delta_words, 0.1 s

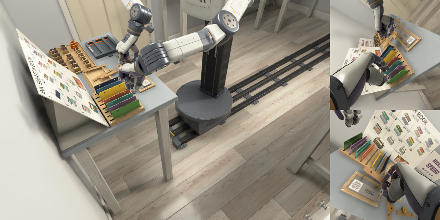R -197 576 847, 4 100 -4, -83 1 -56, 4, tips 18 33 106, 18 59 108, 6 45 63, -10 43 56, -22 42 51. L -156 530 625, -31 95 -9, 54 10 -84, 13, tips 15 -33 125, 23 -61 126, 7 -61 126, -10 -40 66, -21 -39 60. Base. Camera 1467, -5 72 69, 100 6 0

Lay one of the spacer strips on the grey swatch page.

R right 6 down 17 near 8 cw 1 close 4t500509496i502490494m500500500r500499500l501500500 L left 1 away 1 tipaway 0 open 1t500500500r500500500l500500500 B500500500
